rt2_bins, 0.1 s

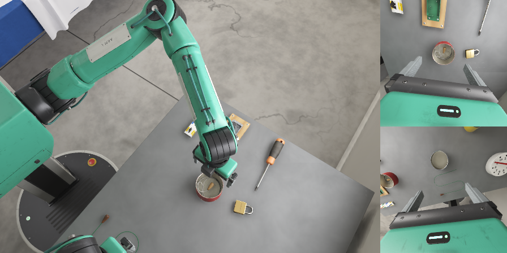R 575 54 274, 0 0 -100, 0 -100 0, 110. L 573 419 154, -1 0 -100, 100 8 -1, 110. Camera 730 166 1041, -31 32 -89, 73 68 -1

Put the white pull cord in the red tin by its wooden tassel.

1 128 128 128 128 128 128 0 128 128 128 128 128 128 1
